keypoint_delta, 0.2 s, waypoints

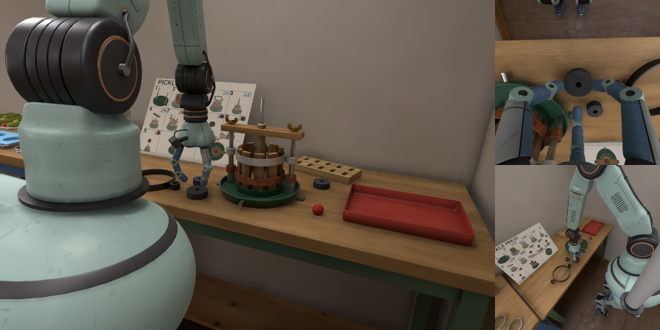R -124 311 802, 0 100 0, -58 0 82, 50, tips 0 -32 146, 29 16 146, -29 17 146. Base. Camera 366, 1 32 95, 100 -2 0

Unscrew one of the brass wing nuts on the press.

R510460478487500500514500501t500505498i493496498m507496498 B500500500
